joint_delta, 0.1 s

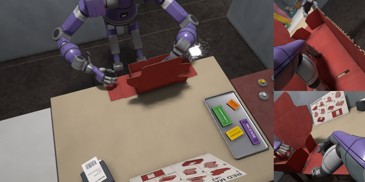R joints 34 54 -6 111 103 -41 17, 491 -178 853, -2 88 -47, 99 7 9, 45, tips 15 17 124, 21 77 125, 4 77 125, -13 77 121. L joints 80 41 -41 99 79 -75 -47, 543 126 815, 18 0 -98, -13 99 -2, 96, tips 16 11 122, 21 -101 125, 4 -106 125, -13 -107 122. Torso joints 319. Base. Camera 1242 -225 1889, -50 12 -86, 27 96 -2

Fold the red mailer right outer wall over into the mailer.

R500499500501497502497501t500498500i500502500m500502500r500502500 L496497491494491498497489t503498500i503510502m501500500r500500500
